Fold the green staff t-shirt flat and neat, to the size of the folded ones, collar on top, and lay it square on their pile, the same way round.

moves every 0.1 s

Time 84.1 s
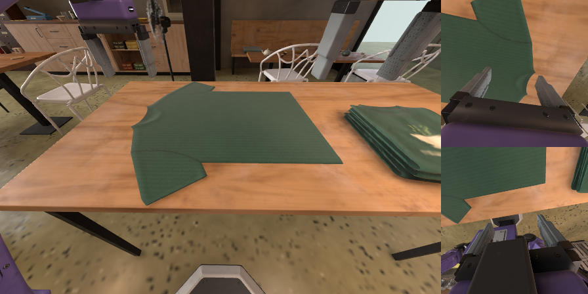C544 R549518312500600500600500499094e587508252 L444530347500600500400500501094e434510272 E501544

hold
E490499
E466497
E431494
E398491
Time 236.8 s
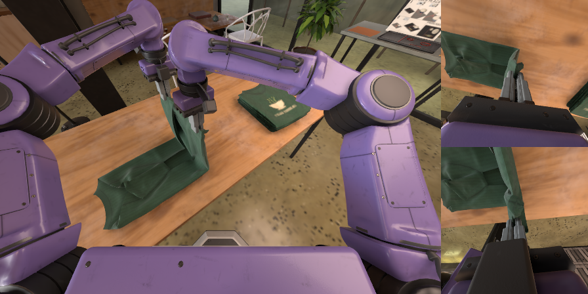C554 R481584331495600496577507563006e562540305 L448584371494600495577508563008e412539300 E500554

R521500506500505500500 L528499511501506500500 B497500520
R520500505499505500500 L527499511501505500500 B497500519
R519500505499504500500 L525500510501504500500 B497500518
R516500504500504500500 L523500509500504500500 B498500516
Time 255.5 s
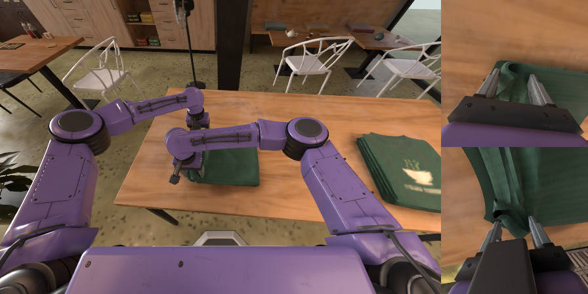C554 R471639318506600499600494492060e551572311 L475639369505600499600495492060e418564309 E500554

R498504498 L499504501
R496503498 L497503501500500498500
R493502499 L494502501500500499500
R491501499 L490501501
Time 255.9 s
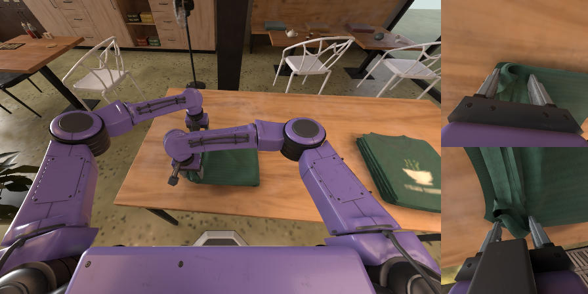C554 R470640317506600499599494492060e549572311 L474640370507600499599493492060e417565309 E500554

R487501501 L486500501500500501500
R483501501 L483500501
R480500501500500501500 L480500501
R479500501500500502497e482505496 L479501502500500501497
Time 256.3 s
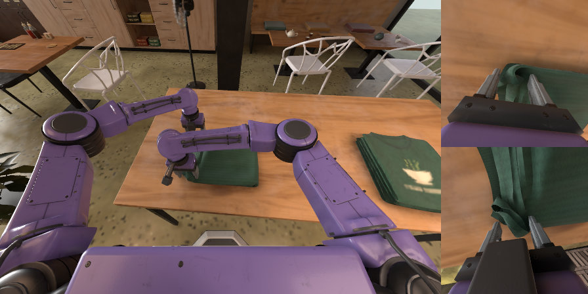C554 R464640318506600499599493492060e543572310 L468640370506600499599494492060e414564308 E500554

R480500501e485506495 L480500502500500502497
R481500502501500502500e486506496 L481500501e490501497
R482500502501500503500 L482499501500500503500e491500496
R482501502501500503494 L482501500500500503494e491504496
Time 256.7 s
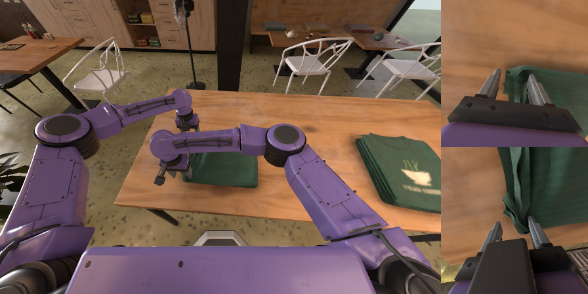C554 R457641318504600499600496492057e538575308 L462641371504600499600496492057e410565306 E500554

R482499503501500503500 L482499501
R484499502500500502495 L484500501500500502495
R486499502500500502500 L486500501
R488499501500500502500 L488499501501500502500
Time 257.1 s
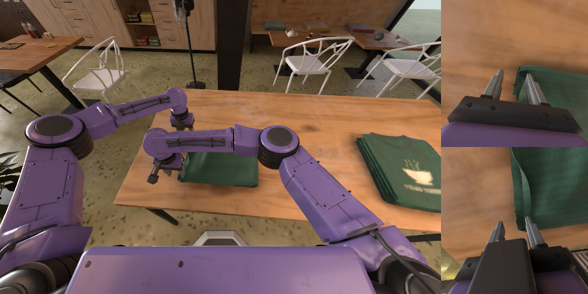C554 R452640319502600499600498492046e533575307 L456640371501600500600499492046e408564305 E500554

R492497502 L492497501
R495494501 L496494500
R498489501 L498488500
R499485500 L499484500
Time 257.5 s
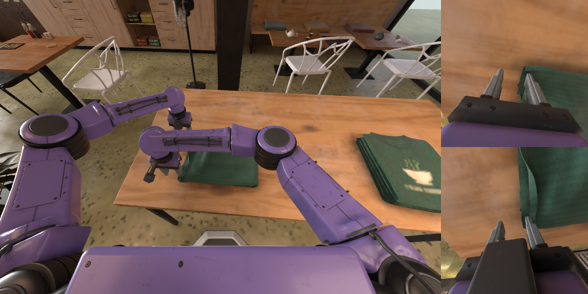C554 R449638319500600500600500492046e532574306 L454639371500600500600500492046e406563305 E500554

R499481500 L499481500
R500480500e501491501 L499481500
R500481500e501493501 L500481500
R500484500e501496501 L500483499
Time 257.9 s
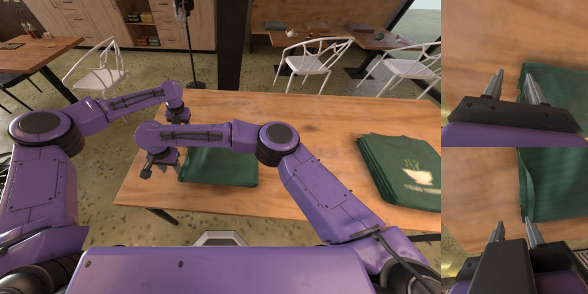C554 R449632320500600500600500492046e532571306 L453632371500600500600500492046e406560304 E500554

R500489500e500496499 L501488500
hold
L500499500
R500499500
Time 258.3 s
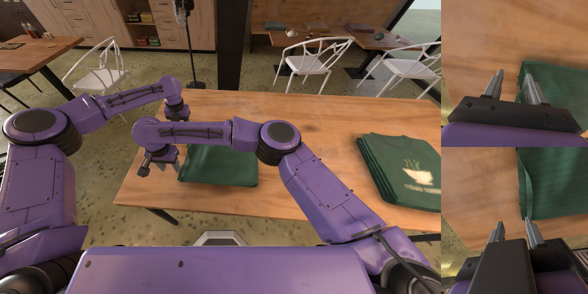C554 R449629320500600500600500492046e532570306 L453629371500600500600500492046e406558304 E500554

hold
hold
B500500493
B500500481
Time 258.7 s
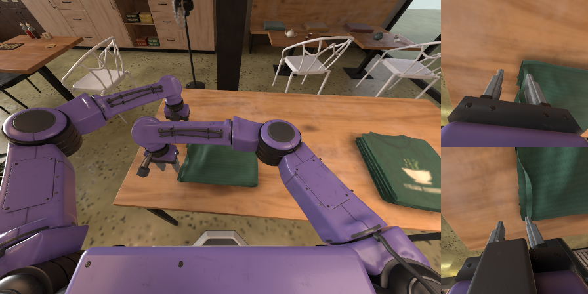C554 R449629319500600500600500492046e532569307 L453629371500600500600500492046e406558303 E500554

L501500500 B500500465
R502500501 L503500500 B500500452
B500500440
R502500501 B500500431
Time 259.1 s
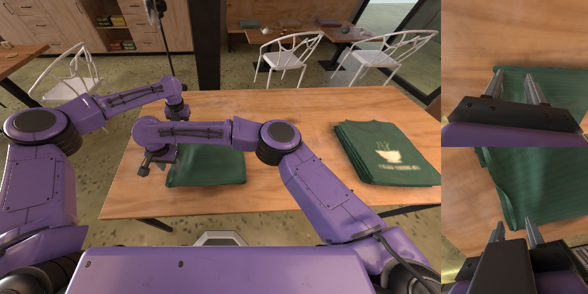C554 R449629320500600500600500492046e530569307 L454629371500600500600500492046e404558301 E500554

L501500500 B500500424
B500500420
B500500418
L501499500 B500500420
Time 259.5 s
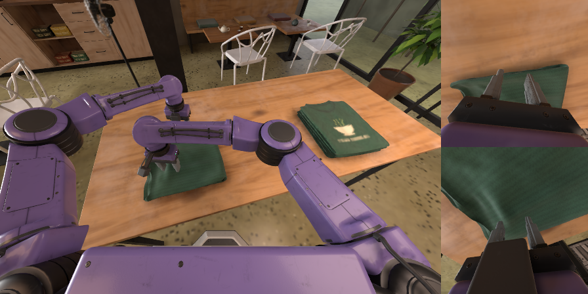C554 R449629320500600500600500492046e530569307 L454629371500600500600500492046e404558301 E500554

B500500425
B500500433
B500500443
L499500500 B500500455
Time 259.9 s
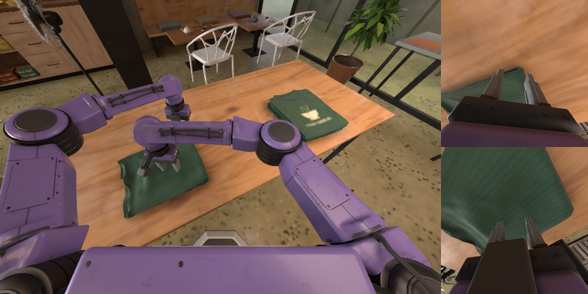C554 R449629320500600500600500492046e531569307 L454629371500600500600500492046e405558302 E500554

B500500469
R499500499 L498500499 B500500483
L498500499
R498500499 L497500499
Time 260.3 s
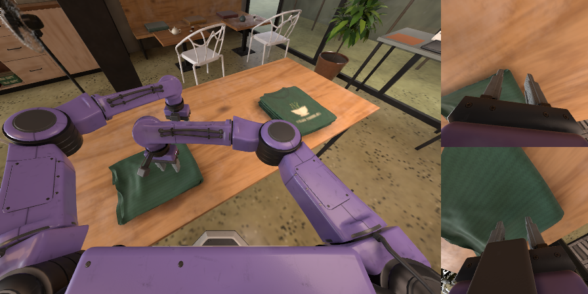C554 R449629320500600500600500492046e532569306 L453629371500600500600500492046e406558304 E500554

hold
hold
hold
R501500500
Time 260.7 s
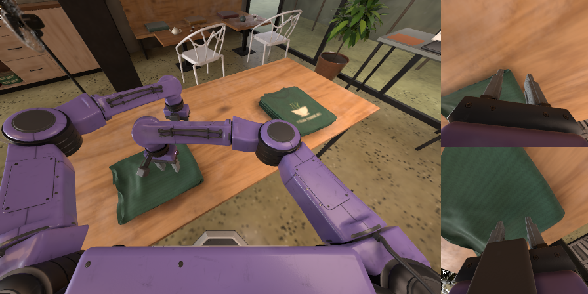C554 R449629320500600500600500492046e532569306 L453629371500600500600500492046e406558303 E500554

R504501499500497500500 L499501498500497500500
R508502499500494500500 L498502495500494500500
R514503498500490500500 L497503492500490500500
R517504498500488500503 L497504491500488500503
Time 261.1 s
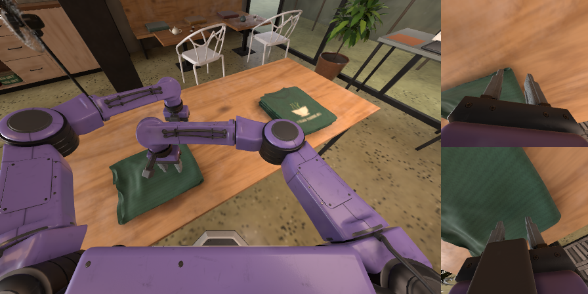C554 R452630319500600500600500500047e534570307 L453630370500600500600500500046e405558303 E500554

R520505498500485500500 L497504489500485500500
R522505497500484500500e522508506 L496505488500484500500
R523505497500483500500e524509507 L495506487500483500500
R524505496500483500503e525510505 L495506487500482500504
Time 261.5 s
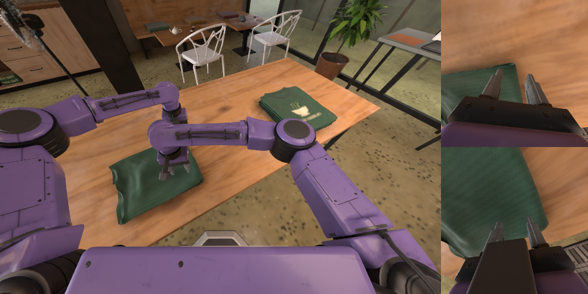C554 R460631318500600500598500519052e542571310 L451631365500600501598500519053e402556301 E500554

R524506497500482500500e524509505 L495506487499482500500e492497495
R524505497500483500500e522507504 L496505488499483500500
R522507497500484499500e520507503 L496506488499484500500
R520504498500486499503e518506502 L496504489500486500500
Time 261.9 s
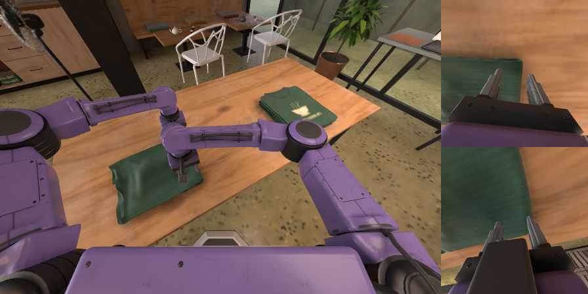C554 R468632317500600501592500539055e551574311 L449632361500600500592500539053e399554299 E500554

R516503498499488499500 L497503491500488500500
R514503498499490500500 L497503492500490500503
hold
R504502499500497500500 L500501498500497500500
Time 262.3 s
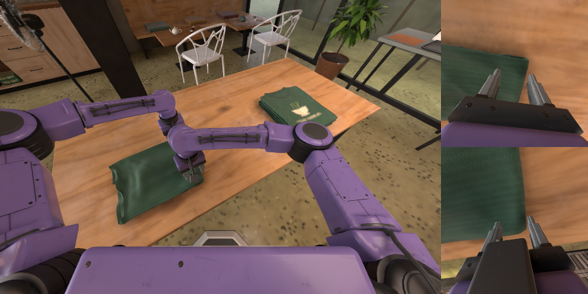C554 R472634317500600500587500548055e556576312 L448634359500600500587500549056e397554298 E500554

R501500500
hold
hold
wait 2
R498502499 L499502499
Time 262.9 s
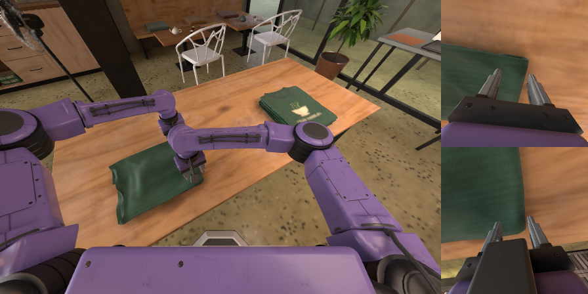C554 R472634317500600500587500549055e556576312 L449634359500600500587500549056e397554297 E500554

R497505498 L498505497
R496508498 L497508496
R497510498 L497510496
R498511499 L498511498
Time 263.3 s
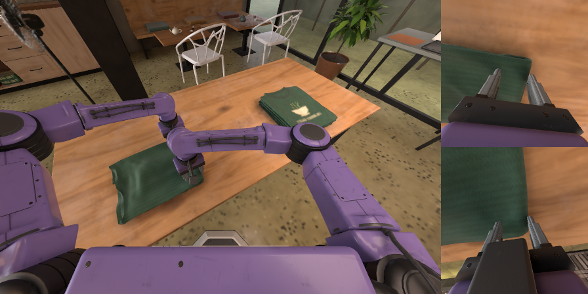C554 R471637316500600500587500549055e555577311 L448637358500600500587500549056e396555297 E500554

R499512499 L499512499
R499511499 L499512499
R499511499 L499511499500500500497
R500509500 L500509499
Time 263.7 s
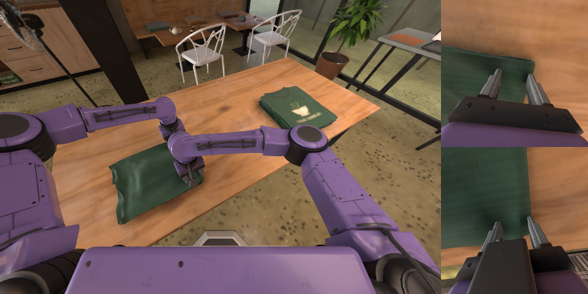C554 R471641316500600500587500549055e554579311 L447641357500600500587500549053e396556298 E500554

R500507500 L500507500
R500504500
hold
hold
L500502500500500500503
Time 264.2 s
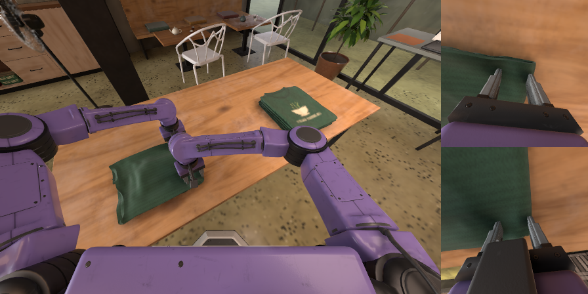C554 R471642316500600500587500549055e554579311 L447642357500600500587500549053e396557298 E500554

hold
hold
L500501500500500500497
hold
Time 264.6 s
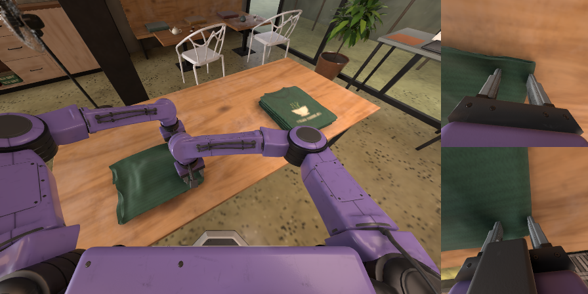C554 R471642316500600500587500549055e554580311 L447642358500600500587500549053e396557298 E500554

hold
hold
R499502500500500500493 L499501499499500500496
R498502499500500500490 L498502499499500500490
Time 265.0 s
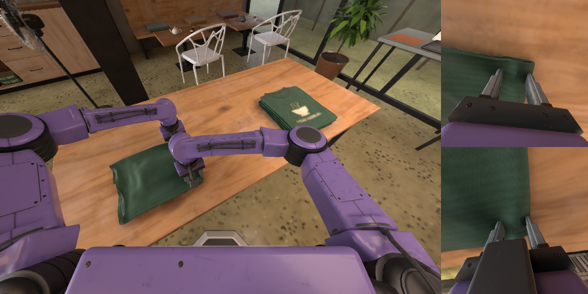C554 R471642316500600500587500549046e554580311 L447642357500600500587500549043e396557298 E500554

R497502498 L497502499
R497501498500500500493 L497502499500500500496
R496501498 L496501498
R496502498500500500495 L496501498500500500494
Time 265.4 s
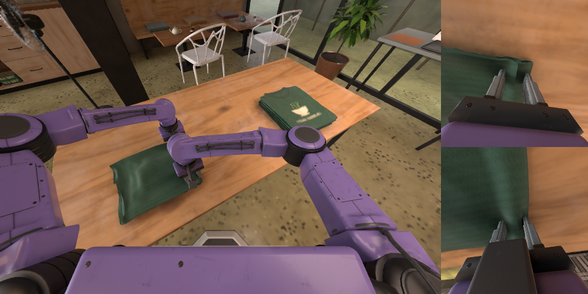C554 R469642315500600500587500549034e553579311 L446642357500600500587500549034e396557298 E500554

R496502498 L496502498
R497502498500500500494 L496502498500500500495
R497502498 L496502498
R497502498500500500495 L496502498500500500494
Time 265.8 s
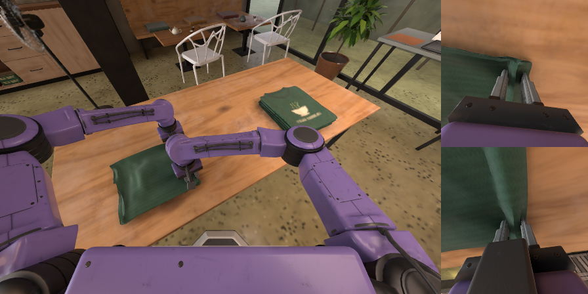C554 R468642315500600501587500549025e552579311 L445642356500600501587500549024e395557297 E500554

R496502498 L496502498
R496502497499500499493 L496502498499500500495
R496502497 L495502498
R496503497499500500490 L495503498499500500490
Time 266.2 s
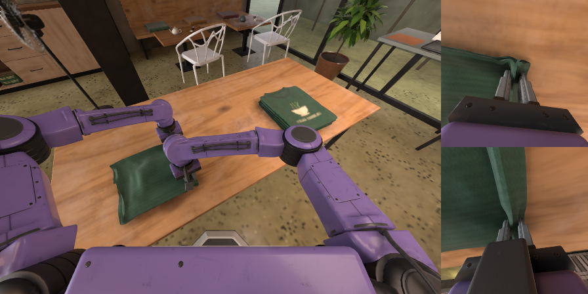C554 R467642314500600500587500549013e551579311 L444642356500600500587500549012e394557296 E500554

R497503498500500500490 L495503498500500500490
R497503498500500500495 L496503498500500500496
hold
L497503499
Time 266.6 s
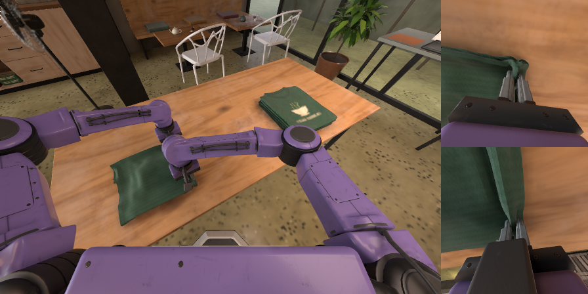C554 R467642314500600501587499549012e550579311 L444642355501600501587499549010e392557295 E500554

R498503499
R498503499499500500496
hold
R499503499
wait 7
R499500499 L498500499499500501500
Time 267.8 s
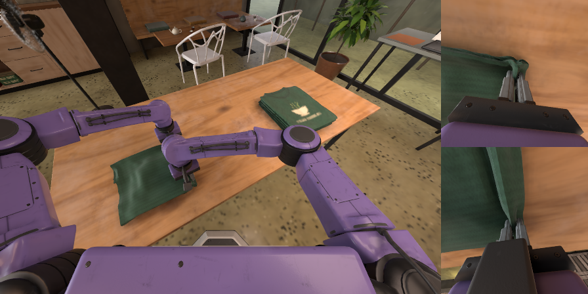C554 R466642314500600500587500549012e549579311 L444642355501600501587499549010e392557295 E500554

R499496499499499501500 L498496499499500502500
R499491499499499502500 L498491499499500503500
R499486499498500503500 L498486499498500503500
R499481499498500503500 L498481499498500503500
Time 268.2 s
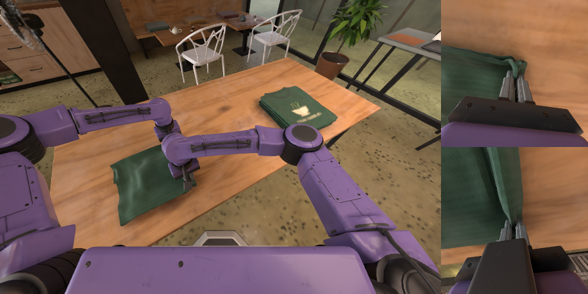C554 R466639313498600499587502549012e551577311 L443639355498600499587502549010e393555295 E500554

R499479499498500504500 L498478499498500504500
R498477499498500504500 L497477498498500505500
R497477498497500505500e507493501 L497476498497500505500
R496477498497500505500e506496500 L496477498497500505500
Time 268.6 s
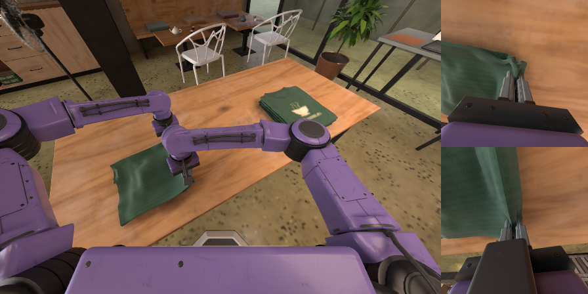C554 R465631313493600497587507549012e553574311 L442631354493600497587507549010e395550295 E500554

R496479497497500504500e505496500 L496478498497500504500e505487501
R497481498498500503500e503495500 L497481498498500504500e503491500
R497485497498500503500 L497485498498500503500e502497499
R498489499 L498490499e502496499
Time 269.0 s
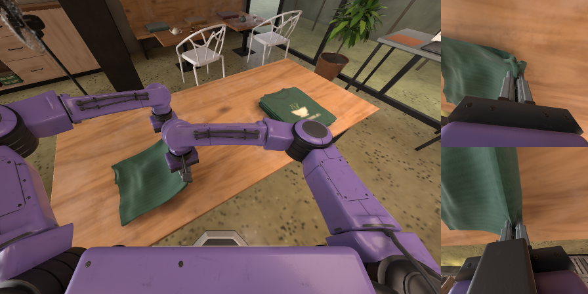C554 R464626312489599494586513549011e554574312 L441626353489599494586513549010e396548295 E500554

R499495499
hold
hold
hold
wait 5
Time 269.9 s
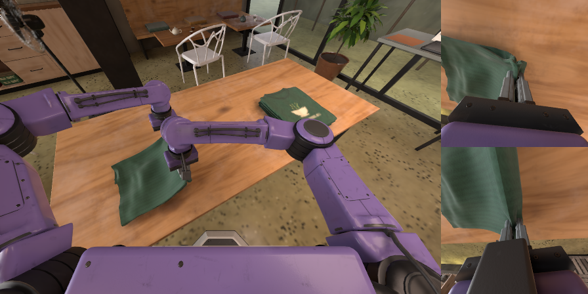C554 R464625312488599493586514549011e554573312 L441625353488599493586514548009e396547294 E500554

R499496499500500500490 L500496499500500500495
R499492499 L499492499500500500495
R498488499 L498487499
R499486499 L498486499
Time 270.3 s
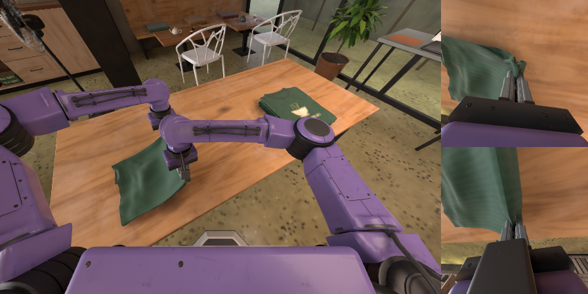C554 R464623312488599493586514548010e554572312 L440623353488599493586513548008e396546294 E500554

R498485499 L498484499
R499483499500500499500 L498484499
R499482499e496490499 L498482499
R499480499e498488499 L499480499500500500500
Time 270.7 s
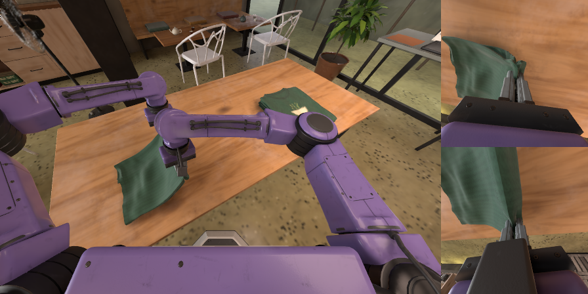C554 R463617312489599493586513548010e553567311 L440617353489599493586513548008e395543292 E500554

R499479499501500500500e497488499 L499478499
R499476499e497485499 L500476500501500499500
R500476499501500499500e496484498 L500476499
R500474500e496483498 L500474500501500498500
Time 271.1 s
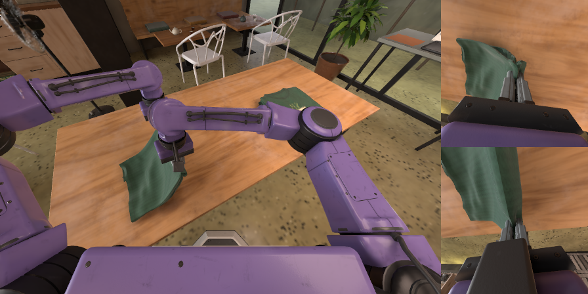C554 R463609311489599494587512549010e552563311 L440609353490599494587512549008e395541290 E500554

R501472500501500498500e495481497 L501472500501500498500
R501469500501500497500e495479496 L502469501501500498500
R503468500501500497500 L503468500501500498500
R503467500501500497500 L503466500502500498500
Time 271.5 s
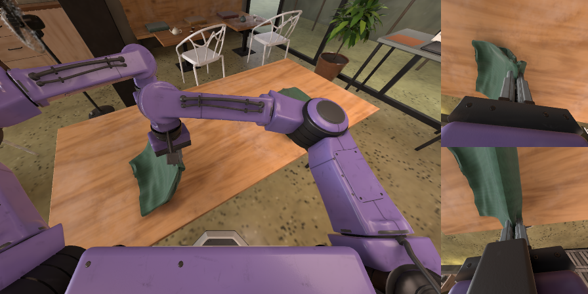C554 R463599311492600496587509549010e551556310 L440599353492600496587509549008e395537288 E500554

R503466501502500497500 L503467500502499497500
R503467501502499497500e495477492 L503467501e501492495
R504466502502498497500e496479492 L503467501501498497500
R506467502501497498500e498482493 L504466501501498498500
